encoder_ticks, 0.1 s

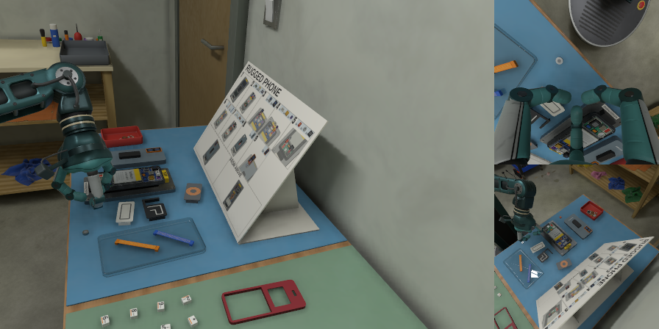R joints -3 0 98 -40 -101 -90, 375 -53 37, 0 0 -100, 7 100 0, 18, tips 0 -18 135, 15 8 135, -15 8 135. Torso joints 775. Base. Camera 192 -693 498, 61 62 -49, 75 -66 9
2011,2052,3161,1589,900,1027,18,0,-18,135,15,8,135,-15,8,135,775,0,0,2048

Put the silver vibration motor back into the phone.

2081,2025,3156,1591,917,1057,15,0,-16,135,12,7,134,-12,7,134,775,0,0,2048
